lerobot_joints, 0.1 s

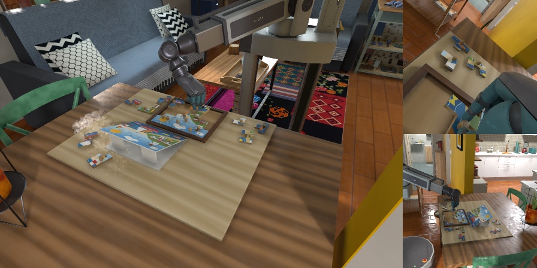R joints 39 78 92 32 -96 -122, 496 -245 83, 2 0 -100, 16 99 0, 0, tips 15 40 122, 19 62 122, 6 37 87, -9 31 78, -19 32 70. Torso joints 702. Base. Camera 1240 93 596, -72 -31 -63, -39 92 0
{"j1.pos": 38.9, "j2.pos": 77.9, "j3.pos": 92.4, "j4.pos": 32.3, "j5.pos": -96.2, "j6.pos": -122.0, "grip.pos": 0, "thumb_x.pos": 14.6, "thumb_y.pos": 39.6, "thumb_z.pos": 122.2, "index_x.pos": 18.8, "index_y.pos": 62.1, "index_z.pos": 122.2, "middle_x.pos": 5.9, "middle_y.pos": 36.6, "middle_z.pos": 87.3, "ring_x.pos": -8.8, "ring_y.pos": 31.3, "ring_z.pos": 78.2, "little_x.pos": -18.6, "little_y.pos": 32.0, "little_z.pos": 70.4, "t1.pos": 702.4, "forward.pos": 0.0, "left.pos": 0.0, "turn_left.pos": 0.0}

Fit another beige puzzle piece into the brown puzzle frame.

{"j1.pos": 40.8, "j2.pos": 77.6, "j3.pos": 98.7, "j4.pos": 27.9, "j5.pos": -101.6, "j6.pos": -130.4, "grip.pos": 0, "thumb_x.pos": 14.6, "thumb_y.pos": 46.0, "thumb_z.pos": 120.2, "index_x.pos": 18.9, "index_y.pos": 57.8, "index_z.pos": 121.2, "middle_x.pos": 6.0, "middle_y.pos": 36.2, "middle_z.pos": 87.1, "ring_x.pos": -8.4, "ring_y.pos": 31.3, "ring_z.pos": 77.9, "little_x.pos": -18.3, "little_y.pos": 32.1, "little_z.pos": 70.7, "t1.pos": 702.4, "forward.pos": 0.0, "left.pos": 0.0, "turn_left.pos": 0.0}
